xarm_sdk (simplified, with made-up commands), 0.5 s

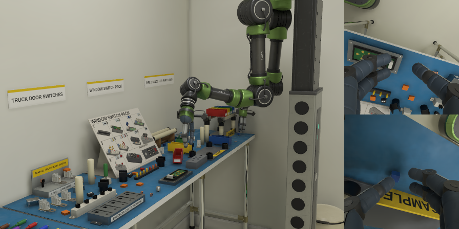R 381 -541 40, 9 11 -99, -52 85 4, 19, tips 0 -19 146, 12 18 146, -12 18 147. L 271 520 183, 0 0 -100, -22 98 0, 29, tips 0 24 145, 12 -23 146, -12 -23 146. Base. Camera -401 1904 545, 47 -87 -16, -88 -47 -1
right.set_servo_cartesian([381.1, -541.2, 39.5, 177.5, 7.6, -148.9])
right.set_gripper_position(131)
right.move_thumb(0.0, -18.5, 145.7)
right.move_index(11.5, 18.0, 146.5)
right.move_middle(-11.5, 18.0, 146.5)
left.set_servo_cartesian([270.8, 520.3, 183.2, -179.9, 0.1, -167.2])
left.set_gripper_position(198)
left.move_thumb(0.0, 23.7, 145.2)
left.move_index(11.5, -22.8, 146.3)
left.move_middle(-11.5, -22.8, 146.3)
base.move(0.0, 0.0, 0.0)

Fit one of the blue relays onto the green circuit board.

right.set_servo_cartesian([389.8, -550.0, 34.1, 177.5, 7.6, -149.3])
right.move_thumb(0.0, -18.8, 145.8)
right.move_index(11.5, 18.3, 146.9)
right.move_middle(-11.5, 17.7, 147.2)
left.set_servo_cartesian([271.1, 520.0, 183.4, -180.0, 0.1, -167.2])
left.move_thumb(0.0, 23.7, 145.1)
left.move_index(11.5, -23.1, 146.3)
left.move_middle(-11.5, -23.1, 146.3)
